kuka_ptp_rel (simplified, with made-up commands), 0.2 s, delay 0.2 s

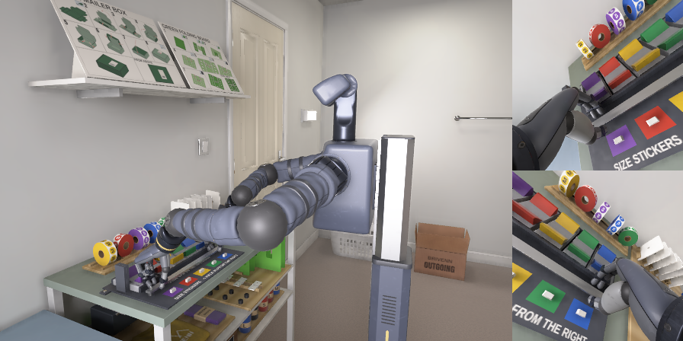R joints 77 1 -95 98 -140 95 -78, 471 109 29, 0 0 -100, 100 -7 0, 21, tips 15 29 125, 24 64 126, 6 65 126, -11 43 56, -22 42 51. L joints 43 84 -58 112 61 -46 33, 492 403 29, -1 0 -100, -100 8 1, 21, tips 15 -29 125, 24 -64 125, 6 -64 125, -10 -42 56, -22 -42 50. Torso joints 681. Base. Camera -113 1124 492, 38 -91 -16, -92 -38 0

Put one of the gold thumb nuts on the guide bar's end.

R: PTP_REL {A1 0.61, A2 0.08, A3 0.58, A4 0.14, A5 0.73, A6 0.36, A7 -0.33}
R: GRIP(23.8)
R: SET_ring({ring_x 0.0, ring_y -1.4, ring_z 4.4})
R: SET_little({little_x 0.5, little_y -1.2, little_z 2.9})
L: PTP_REL {A1 0.55, A2 0.19, A3 0.60, A4 0.13, A5 1.05, A6 -0.95, A7 -0.62}
L: GRIP(23.6)
L: SET_ring({ring_x 0.0, ring_y 0.3, ring_z 4.2})
L: SET_little({little_x 0.9, little_y 1.3, little_z 4.2})
